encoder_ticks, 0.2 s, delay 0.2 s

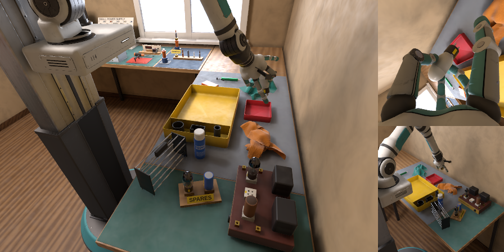R joints -16 51 102 -59 -24 -84, 687 268 248, 49 50 -71, -86 38 -33, 31, tips 0 -22 145, 92 -29 144, 14 21 146, -13 19 145, -94 -30 144. Torso joints 871. Base. Camera 636 -552 632, -26 74 -62, 96 29 -6
1870,2626,3203,1382,1774,1089,31,0,-22,145,92,-29,144,14,21,146,-13,19,145,-94,-30,144,871,0,0,2048

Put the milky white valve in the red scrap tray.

1798,2741,3016,1020,1791,1127,16,0,11,121,92,-29,144,-3,-9,125,3,-9,124,-94,-30,144,871,0,0,2048
